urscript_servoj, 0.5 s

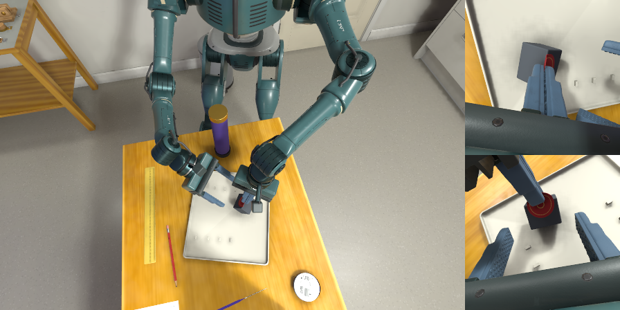R joints 46 3 -26 65 -118 72 129, 605 25 89, 22 76 -61, 96 -28 0, 74. L joints 86 19 -99 61 -85 64 26, 618 87 77, 17 -21 -96, -27 -95 16, 0. Torso joints 327. Base. Camera 832 91 778, -45 -8 -89, -13 99 -2
servoj([0.8007, 0.0609, -0.4522, 1.1421, -2.0661, 1.2569, 2.2445]) # right
rq_move(83) # right
servoj([1.5096, 0.3337, -1.7268, 1.0606, -1.4908, 1.1209, 0.4592]) # left
rq_move(254) # left
set_torso([0.327])
set_base([0.000, 0.000, 0.0000])

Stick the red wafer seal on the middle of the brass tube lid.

servoj([0.8107, 0.0318, -0.4641, 1.0857, -2.0713, 1.2258, 2.2192]) # right
servoj([1.4954, 0.3531, -1.7137, 1.0056, -1.4638, 1.1419, 0.3790]) # left
rq_move(255) # left
